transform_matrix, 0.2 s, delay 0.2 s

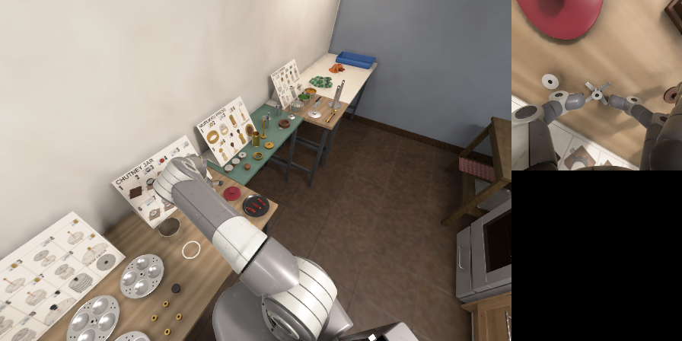R 711 74 20, -1 0 -100, -92 40 1, 35, tips 0 -30 158, 30 124 157, 0 28 161, -30 125 157. Base. Camera 12 122 975, 61 -30 -74, -44 -90 0
matrix: -0.397 -0.918 -0.007 0.711 -0.918 0.397 -0.002 0.074 0.005 0.006 -1.000 0.020; gripper: 0.035; thumb: 0.000 -0.030 0.158; index: 0.030 0.124 0.157; middle: 0.000 0.028 0.161; ring: -0.030 0.125 0.157
base: 0.000 0.000 0.000

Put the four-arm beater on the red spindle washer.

matrix: -0.397 -0.918 -0.004 0.711 -0.918 0.397 -0.001 0.074 0.003 0.003 -1.000 0.003; index: 0.030 0.124 0.158; middle: 0.000 0.028 0.160; ring: -0.030 0.124 0.157
